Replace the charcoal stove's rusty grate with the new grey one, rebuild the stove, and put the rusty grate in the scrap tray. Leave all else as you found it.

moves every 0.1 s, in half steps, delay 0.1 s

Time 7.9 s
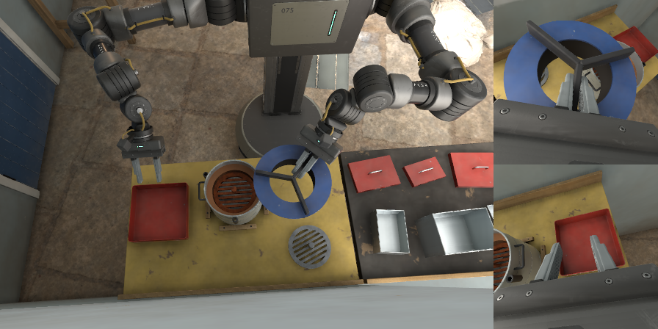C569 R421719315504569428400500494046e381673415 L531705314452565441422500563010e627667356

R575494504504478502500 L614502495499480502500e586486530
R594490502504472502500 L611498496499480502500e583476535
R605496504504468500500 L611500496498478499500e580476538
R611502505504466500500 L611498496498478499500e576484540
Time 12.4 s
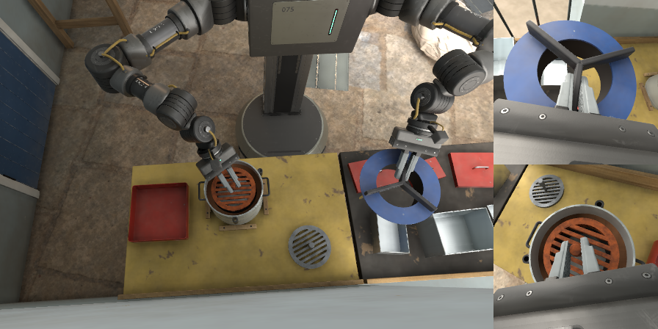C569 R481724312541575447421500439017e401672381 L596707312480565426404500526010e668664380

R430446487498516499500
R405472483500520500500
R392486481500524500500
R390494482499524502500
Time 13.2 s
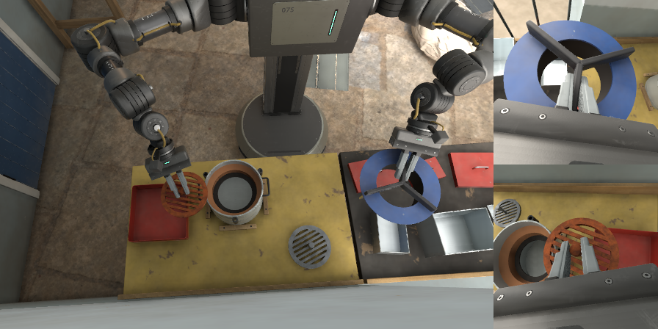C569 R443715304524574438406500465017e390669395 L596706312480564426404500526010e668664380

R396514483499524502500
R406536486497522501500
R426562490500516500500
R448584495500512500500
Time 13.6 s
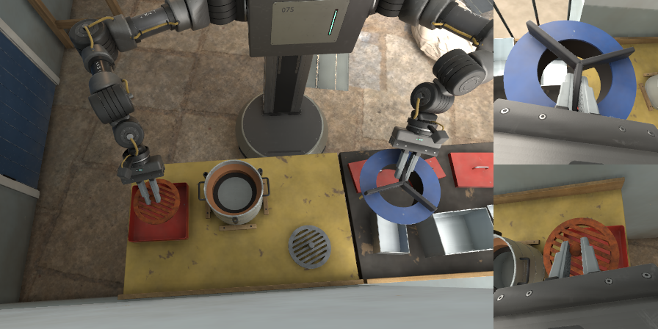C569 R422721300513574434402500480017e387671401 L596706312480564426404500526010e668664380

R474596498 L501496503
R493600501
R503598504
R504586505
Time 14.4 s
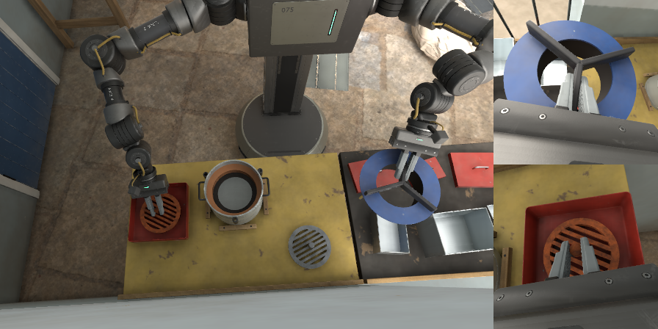C569 R417756299511574434401500484017e387685401 L596706312480564426404500526010e668664380

hold
R503500504
hold
hold
R499496502
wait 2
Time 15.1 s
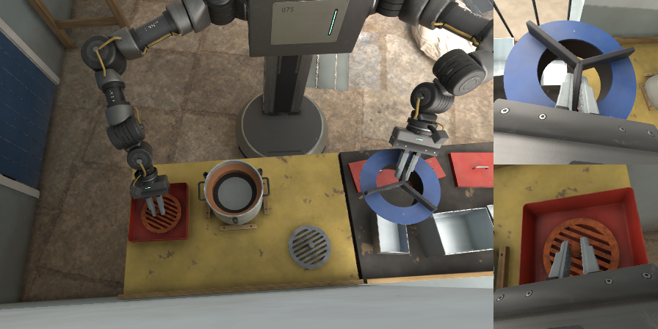C569 R417757299511574434401500484017e388686401 L596706312480564426404500526010e668664380

hold
R501496503
R501496503
hold
hold
R499498502500500500529
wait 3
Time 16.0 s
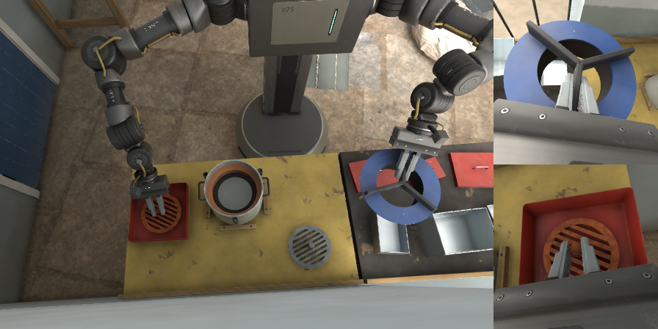C569 R417757299511574434401500484025e388686400 L596706312480564426404500526010e668664380

hold
hold
R502498501
R502488501
R502470501
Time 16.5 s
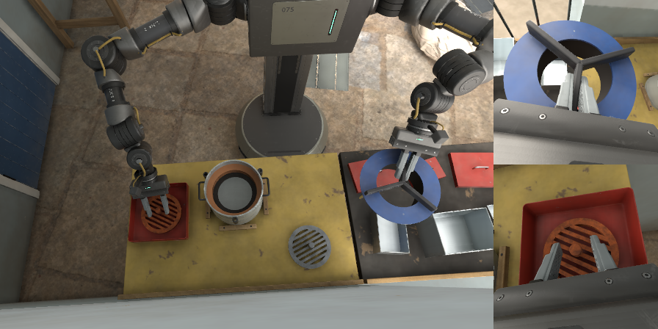C569 R417757299511574434401500484046e388685401 L596706312480564426404500526010e668664380

R500442500
R502418501
R512402499
R524396497
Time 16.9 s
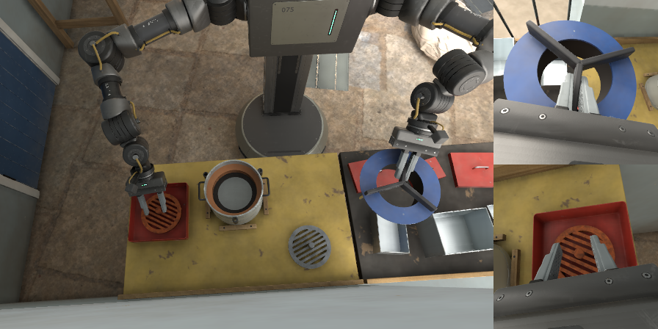C569 R417746299511574434401500484046e387682402 L596706312480564426404500526010e668664380

R545402492500498500500
R565414489500496500500
R584436486500496500500e526464455
R595456483500496500500e534468445
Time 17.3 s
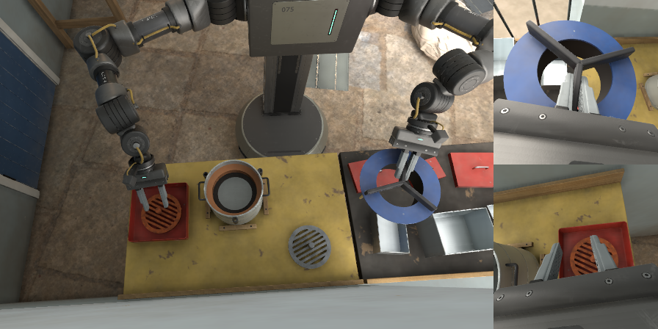C569 R426726298512574434402500482046e389675398 L596706312480564426404500526010e668664380

R604476483500496500500e541484436
R607490482500494500500e545490436
R609498483500494500500
R607498482500496500500
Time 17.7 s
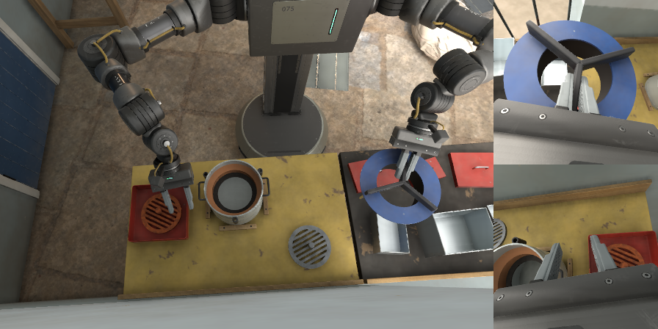C569 R448720294514574434402500479046e397670385 L596706312480564426404500526010e668664380

R610498484500494500500
R609500483500494500500
R607500482500496500500
R607498482501496498500
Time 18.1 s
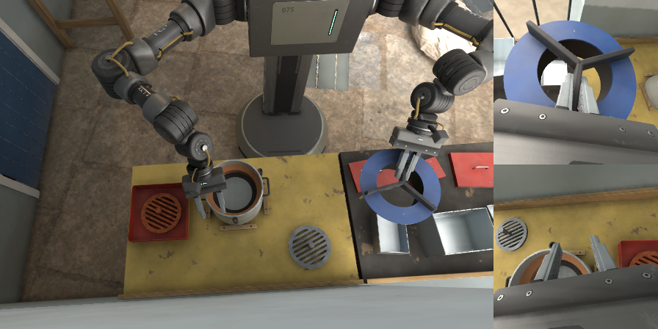C569 R471720290516574435403500475046e410669372 L596706312480564426404500526010e668664380

R609498483500494500500
R609498483500494500500e580490452
R609498483498494499500e586488453
R609498483498494499500
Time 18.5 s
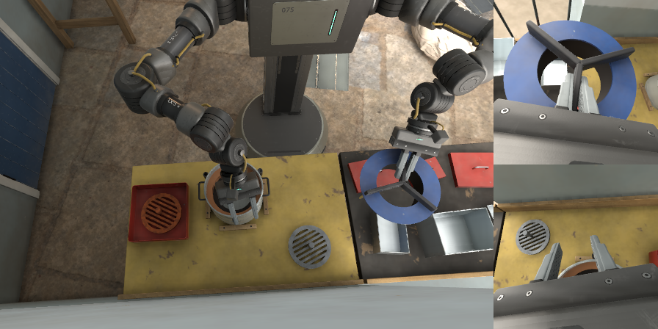C569 R496720286519575436404500471046e431667358 L596706312480564426404500526010e668664380

R606498484
R609500483500496500500
R608508485500494500500
R603520485500494500500
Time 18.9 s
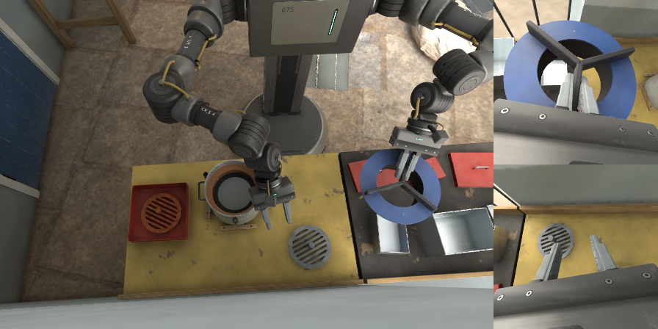C569 R516720283521574437405500469046e446666352 L596706312480564426404500526010e668664380

R592544485
R572566488498496499500
R546582495
R522582496
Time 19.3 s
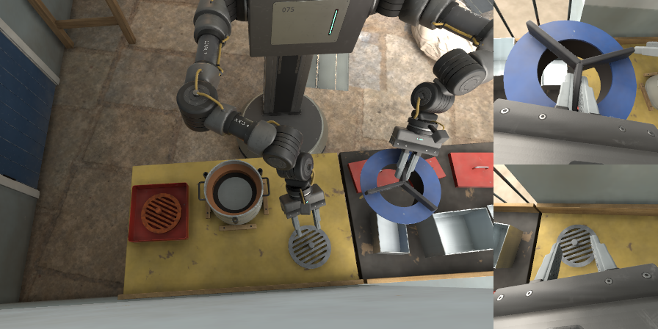C569 R537731280523575438406500465046e466674348 L596706312480564426404500526010e668664380

R507564499
R499538502
R498514504
hold
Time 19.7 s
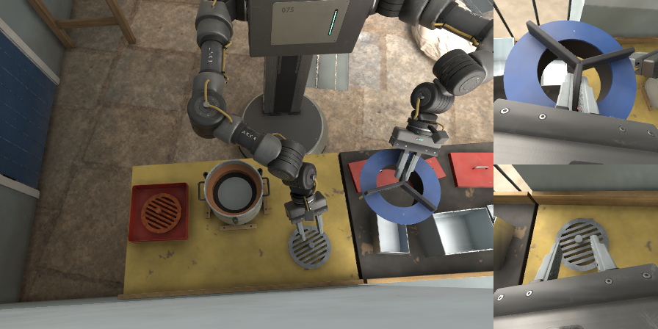C569 R539742279524574437406500465046e467680348 L596706312480564426404500526010e668664380

hold
hold
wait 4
R500506496
R501518489
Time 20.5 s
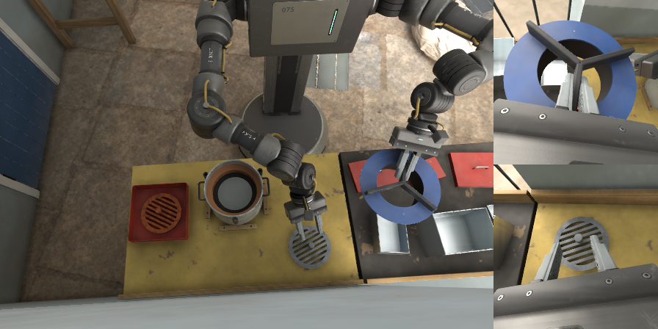C569 R539743279524574437406500465046e467681348 L596706312480564426404500526010e668664380

R506534480
R508544472
R508548472
R508546477
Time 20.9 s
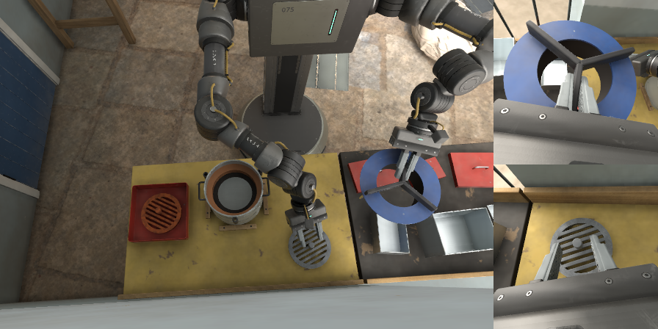C569 R540751275524574437406500465046e470685349 L596706312480564426404500526010e668664380

R506534485
R503522490
R502510496
hold
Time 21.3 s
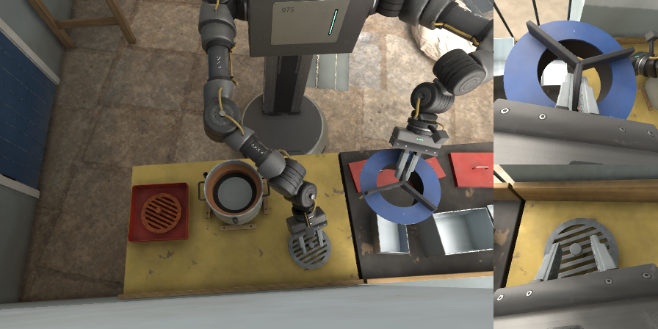C569 R542757271524574437406500465046e475690349 L596706312480564426404500526010e668664380

hold
R497498501500500500460
R497498501500500500460
R499498502500500500460
hold
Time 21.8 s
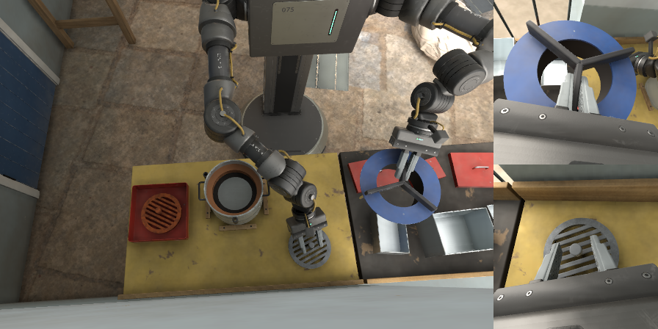C569 R542758271524574437406500465046e475690349 L596706312480564426404500526010e668664380

R499498502500500500467
hold
R499496502
R499488502
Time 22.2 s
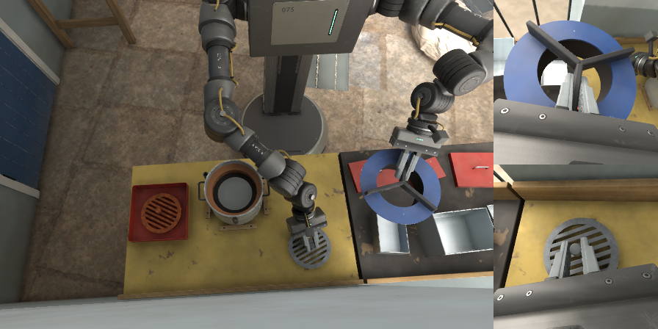C569 R542758271524574437406500465018e475690349 L596706312480564426404500526010e668664380

R499474502
R500450500
R501436503
R501440503
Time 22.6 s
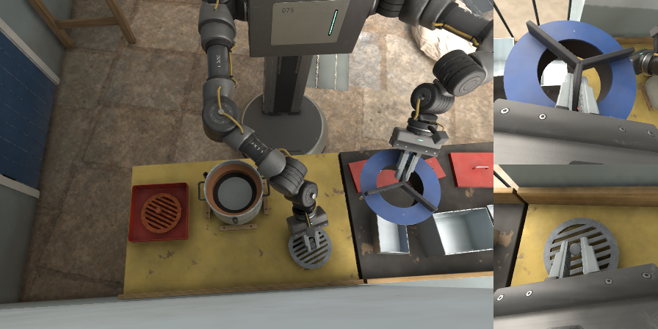C569 R542752271524575438406500465017e474687349 L596707312480564426404500526010e668664380

R500458504
R499478502
hold
hold
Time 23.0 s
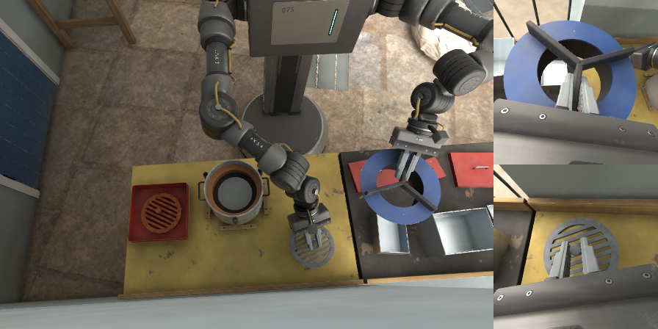C569 R542745271524575438406500465017e474682348 L596706312480564426404500526010e668664380

hold
hold
hold
R500494504
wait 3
R501482503
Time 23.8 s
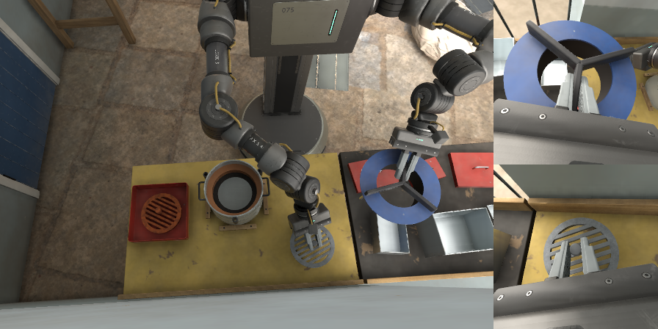C569 R542745271524574438406500465017e474682348 L596706312480564426404500526010e668664380

R499464502
R497438505
R490418510e487442500
R479404518498496499500e469436499
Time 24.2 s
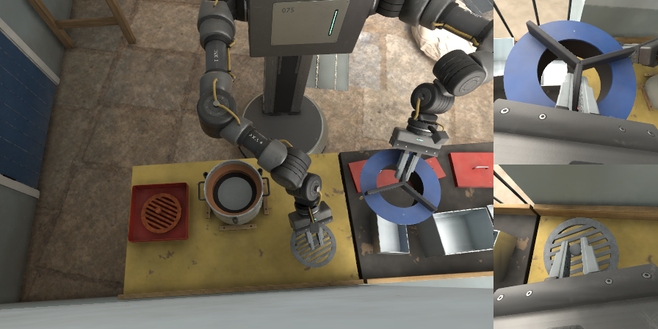C569 R541737272524575438406500465017e473679348 L596707312480564426404500526010e668664380

R463402528498494499500
R443416540500492500500
R428434550500490500500
R417456558500488500500
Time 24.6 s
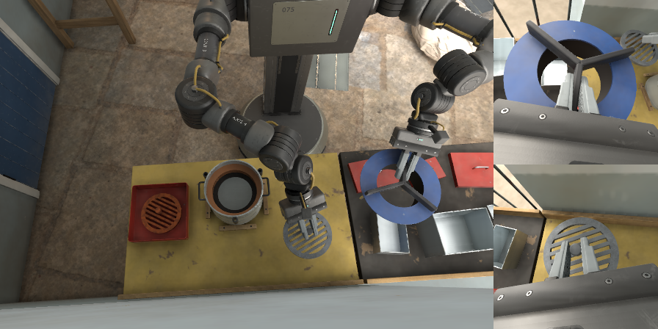C569 R533719278527574439408500461017e463666349 L596707312480564426404500526010e668664380

R412474564500488500500
R409488565500488500500
R408494567500488500500
R408498567500486500500
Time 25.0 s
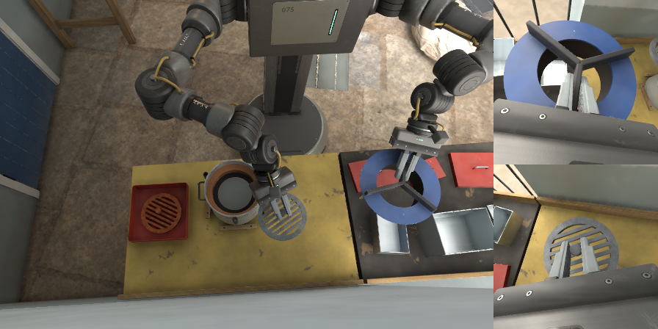C569 R515715290532574441412500453017e440664355 L596706312480564426404500526010e668664380

R411498566500486500500
R411498566500486500500
R412498564500488500500
R415508561500488500500
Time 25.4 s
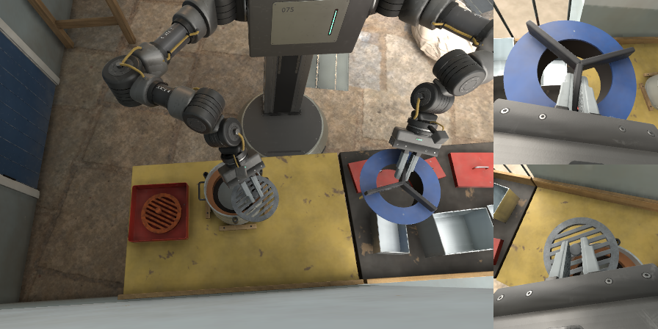C569 R496714303537574444417500444017e417666366 L596706312480564426404500526010e668664380

R424522557500490500500e424518571
R450544539500492500500e449530550
R475560521e472538528
R492566507e488540510
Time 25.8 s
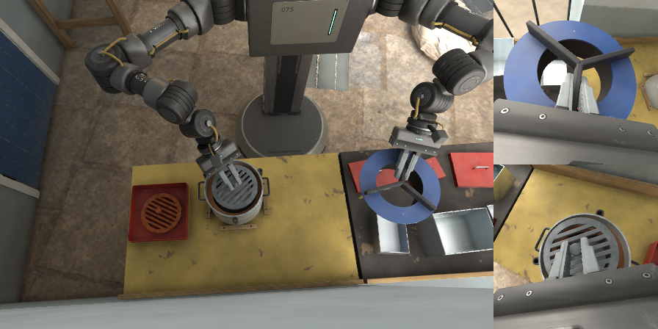C569 R483721312541574447421500439017e402671379 L595706312480564426404500526010e668664380

R498562504e494532503
R499548502
R497536505
R498526504498500499500
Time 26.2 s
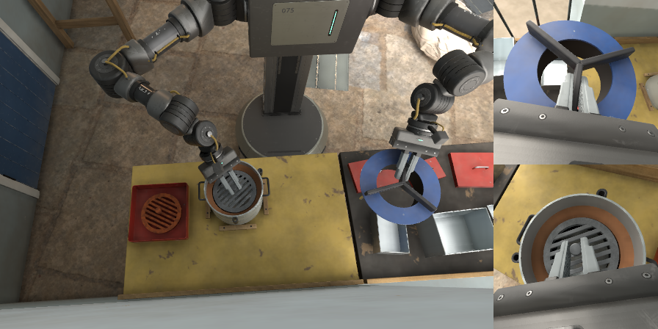C569 R482734312541575447421500439017e401678380 L596707312480564426404500526010e668665380

R500522504
R501510503
hold
hold
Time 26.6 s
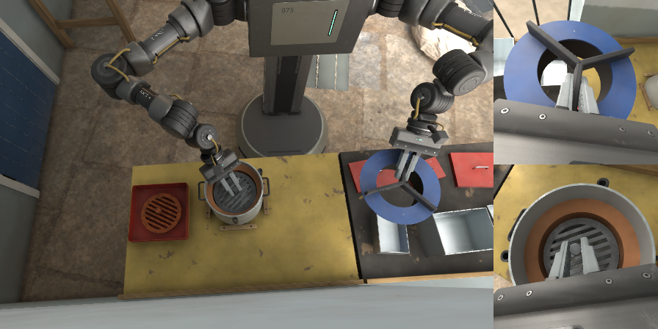C569 R482738312541574447421500439018e400681381 L596706312480564426404500526010e668664380

R499500502500500500523
hold
hold
hold
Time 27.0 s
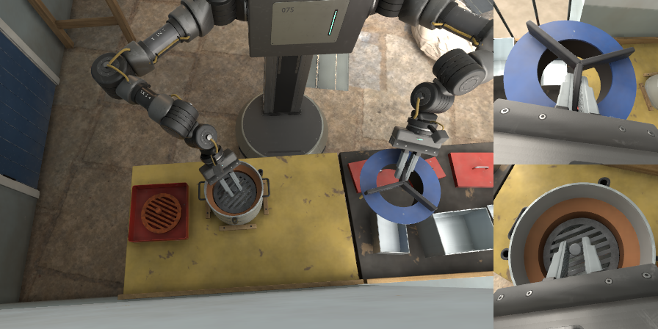C569 R482738312541574447421500439037e400682381 L596706312480564426404500526010e668664380

hold
hold
R500494504 L492496502497502501500
R497484505 L480494503497504501500
R494464508 L457494504498508499500
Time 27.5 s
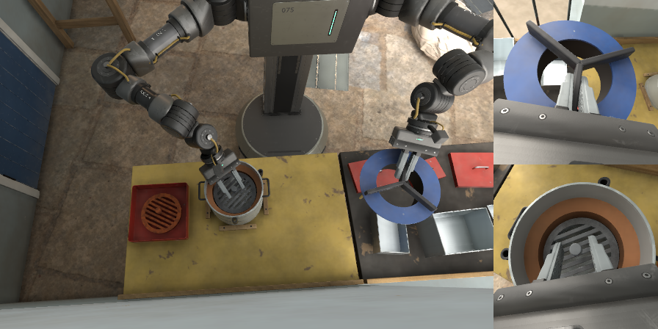C569 R482738313541574447421500439041e400681381 L595707312479564426404500527010e667665379

R492440511 L429494505498512499500
R482422513500502500500 L407494505497516501500
R469414515500506500500 L395492505497520501500
R445426514498514499500 L390492507499520502500
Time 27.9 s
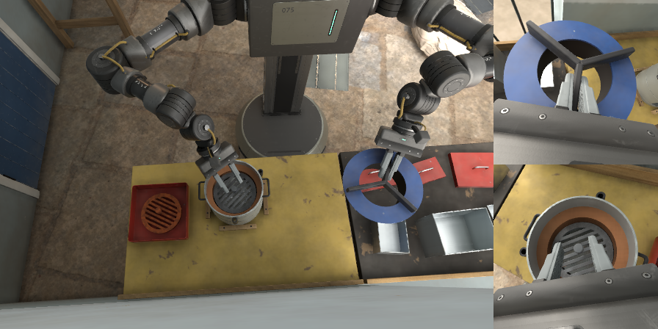C569 R480727314541574447420500439041e399675383 L582706312474564428406500535010e660664373

R420454510498522499500e466476552 L389492509499520502500e428490457
R400480506496528498500e461490561 L386494510497522501500e428492461
R394498503496530500500 L387494508498522499500
R393506502496530500500 L387494508497520501500
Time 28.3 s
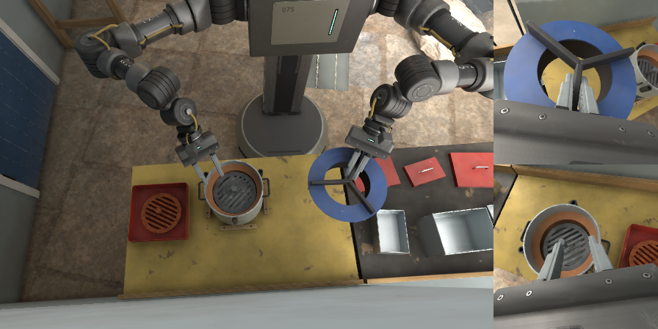C569 R465716316533573440412500452041e392670393 L558706313463564433413500548010e645662363

R394506500496532498500 L390492507497520501500
R391506501496532498500 L390492507499522502500
R392506504496532500500 L390492507499522502500
R397508502496530500500 L392492508497520501500
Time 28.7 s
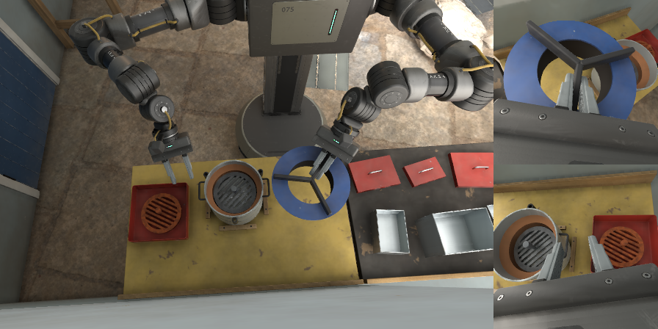C569 R442717316519571432404500473041e385673406 L535705314453565440421500562010e628663357

R409506501498528499500 L391494510497520501500
R427504502498522499500 L389494509499520502500e417502490
R451502503497514501500 L390494507499520502500e417498494
R474500502497508501500 L394492507498520504500e418498497
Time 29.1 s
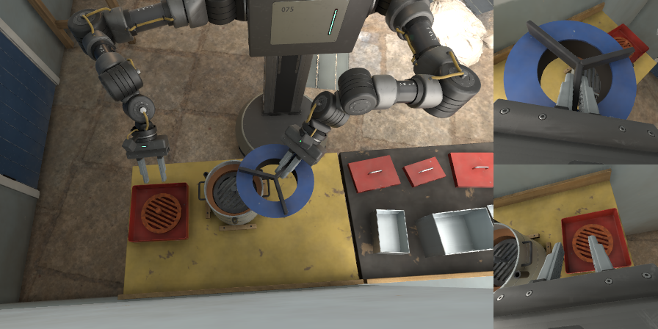C569 R422719316506569428400500492041e382675414 L511705315445565447431501573010e610664353

R490498502 L396494508498520504500
L413508506499516502500
L437528503497512501500
L465538502
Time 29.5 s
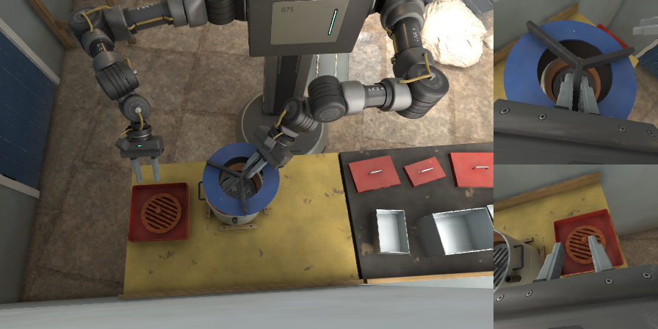C569 R419719316503569427400500496041e381675416 L489706316438565456442500582010e593665353

L488534501498502504500
L502520501
L505508503
hold
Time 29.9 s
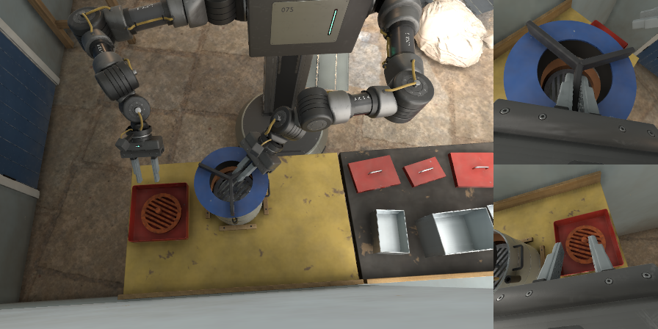C569 R419719316503569427400500495041e381675416 L484713316436564457445500583010e590670353

hold
hold
hold
hold
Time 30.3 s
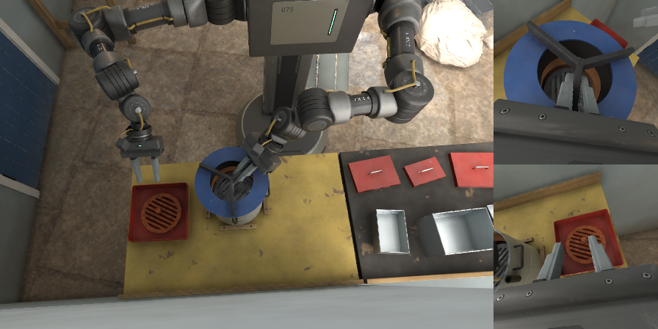C569 R419719316503569427400500495041e381675416 L484714316436564457445500583010e590670353

R503500499 L504494500
hold
hold
hold
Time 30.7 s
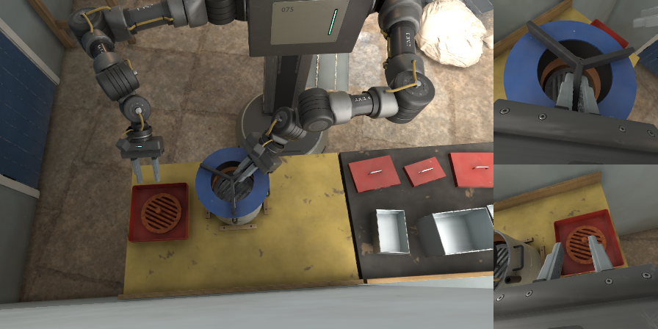C569 R419719315503569427400500495041e381675416 L484713316436564457444500583010e590670353

L499504502
L498512504
L501518503
L502522501
L502528501
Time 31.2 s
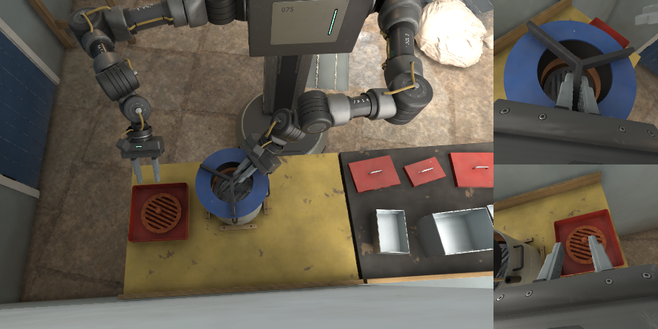C569 R419719315503569427400500495041e381675416 L484716316436564457445501583010e590672353

L501534503
L501540503
L501544503
L502532501
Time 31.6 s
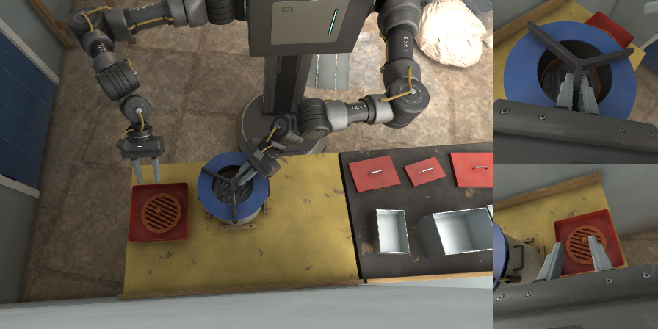C569 R419719315503569427400500495041e381675416 L484724316436564457445501583010e591678353

L503518504
L501504503
hold
L501498503500500500500
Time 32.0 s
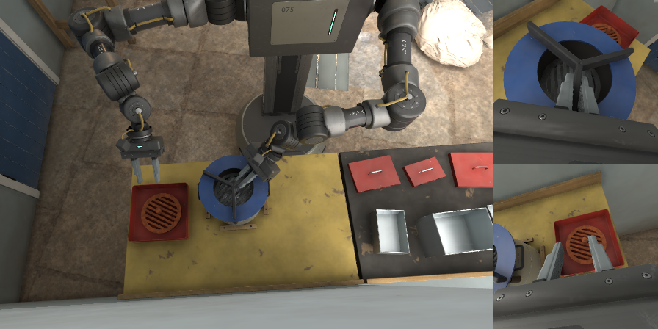C569 R419719315503569427400500495041e381675416 L484729316436564457445500583010e591682353

hold
L502500501501500498528
hold
hold
hold
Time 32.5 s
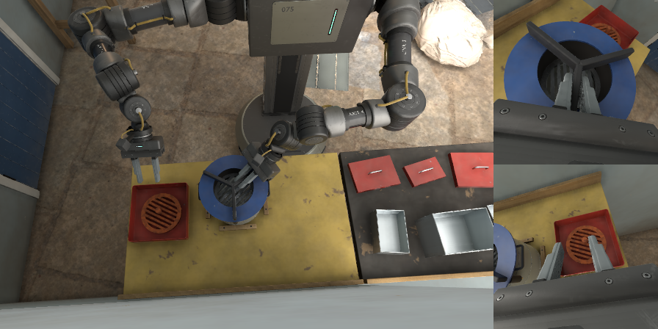C569 R419719316503569427400500495041e381675416 L484729316436564457445500583020e591682353

hold
hold
hold
L506492506
L513482509
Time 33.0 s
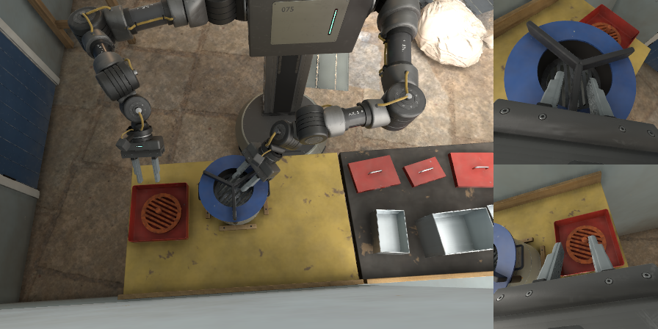C569 R419719316503569427400500495041e381675416 L484729316436564457445500583038e591681353

L527464517
R502498501 L540448523
L546432529
L548424530
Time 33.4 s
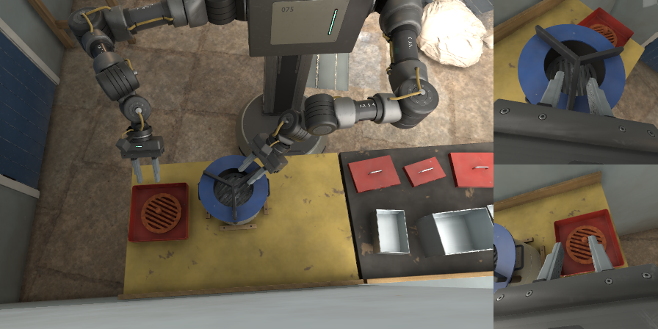C569 R419719316503569427400500495041e381675416 L491721321436564457445500583038e596677352

L547418532
L546418529
L542424527
L535434523
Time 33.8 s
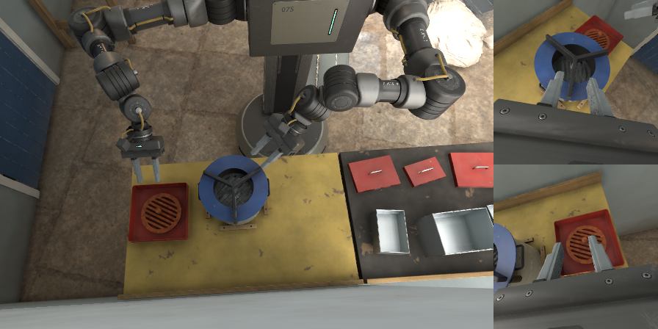C569 R419719316503569427400500495041e381675416 L501702328436564457445501583038e607662353

L525450518
L516470508
L507486504
hold
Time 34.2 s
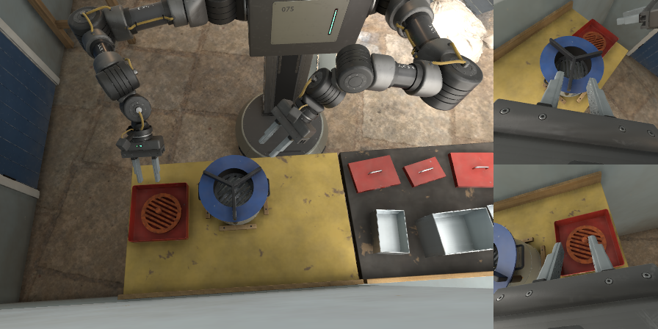C569 R419719316503569427400500495041e381675416 L505695330436564457445500583038e609657354

hold
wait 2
L499502502
hold
hold
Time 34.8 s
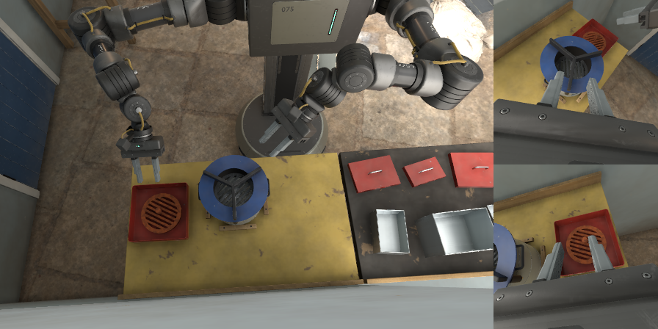C569 R419719316503569427400500495041e381675416 L505695330436564457445500583038e609657354

L500500500
hold
hold
hold
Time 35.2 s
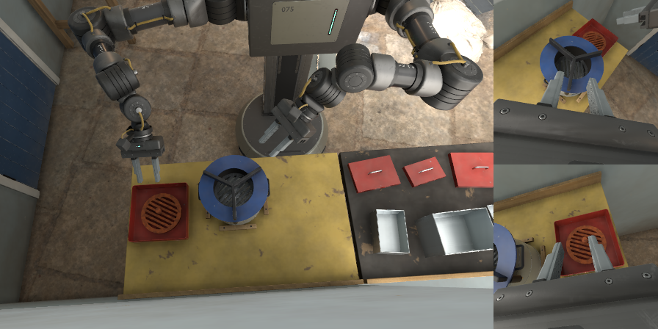C569 R419719316503569427400500495041e381675416 L505695330436564457445500583038e609657354

hold
hold
hold
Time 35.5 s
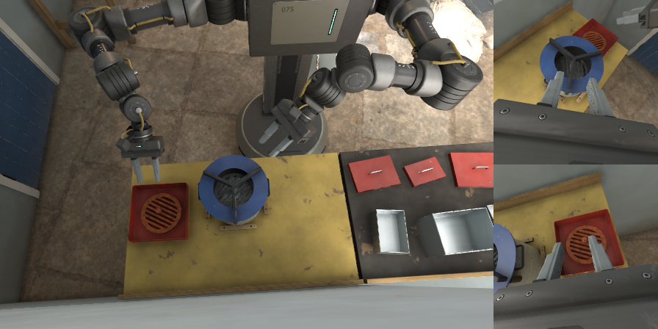C569 R419719316503569427400500495041e381675416 L505695330436564457445500583038e609657354

hold
hold
hold
hold
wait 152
done
